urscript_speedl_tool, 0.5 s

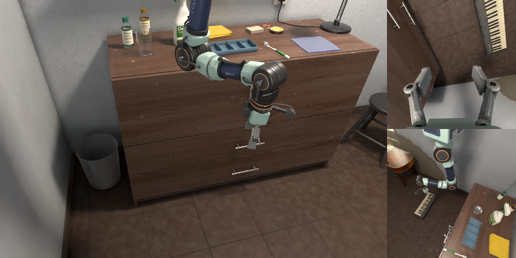R 193 590 713, -6 99 13, -5 13 -99, 76. Base. Camera 1392, 1 62 78, 100 -1 0

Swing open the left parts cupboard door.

speedl(in_tool([0.039, -0.147, 0.038, 0.12, 0.02, -0.69]), a=5)
rq_move(78)
set_base([0.000, 0.000, 0.000])
